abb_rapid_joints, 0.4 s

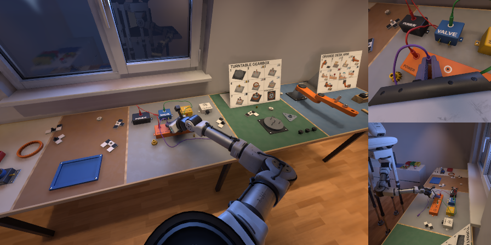R joints 47 73 -98 101 76 -31 -6, 820 208 820, 42 70 -57, 86 -51 1, 10. Torso joints 615. Base. Head 10 44. Camera 249 14 1410, 71 12 -69, 17 -98 0
MoveAbsJ [47.1,72.7,-97.9,101.3,75.9,-31.1,-5.8], vmax, fine, tool0;
g_MoveTo 10.5;
Set_torso [614.6];
Set_base [0.0,0.0,0.0];
Set_head [9.9,44.0];

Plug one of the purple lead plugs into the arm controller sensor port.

MoveAbsJ [46.7,73.5,-97.4,101.6,75.8,-32.5,-4.6], vmax, fine, tool0;
g_MoveTo 0.0;
Set_head [10.1,44.0];
